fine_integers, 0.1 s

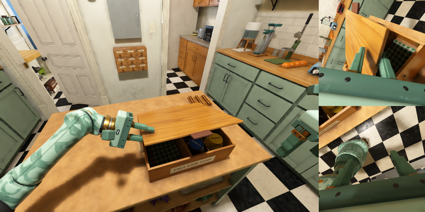R 322 -357 269, 1 0 -100, 2 -100 0, 80. L 426 38 206, 12 -90 -41, -41 33 -85, 30. Base. Head 0 38. Camera 151 0 549, 79 0 -62, 0 -100 0
32160,-35713,26937,-31385,-259,-80,7983,42639,3751,20634,6241,-24544,16254,3001,0,0,0,14,6646

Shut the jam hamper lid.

32187,-35729,26924,-31384,-259,-78,7983,42066,3507,18758,5690,-25621,15808,3295,3,19,0,40,6635
